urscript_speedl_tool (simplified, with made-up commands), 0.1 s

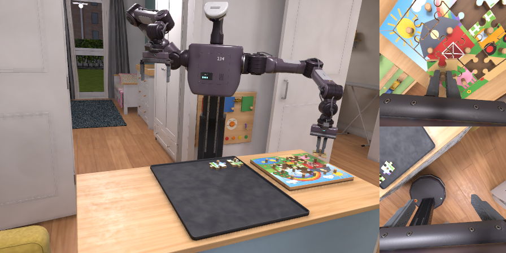R -153 162 1318, 0 100 0, -99 0 17, 110. L 650 460 1265, 1 100 0, -87 1 49, 11. Base. Camera 547, 1 28 96, 100 -5 0

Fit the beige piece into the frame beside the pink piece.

right: speedl(in_tool([0.000, 0.000, 0.000, 0.00, 0.00, 0.00]), a=5)
right: rq_move(0)
left: speedl(in_tool([0.031, 0.167, 0.008, 0.02, 0.01, 1.35]), a=5)
left: rq_move(255)
set_base([0.000, 0.000, 0.00])
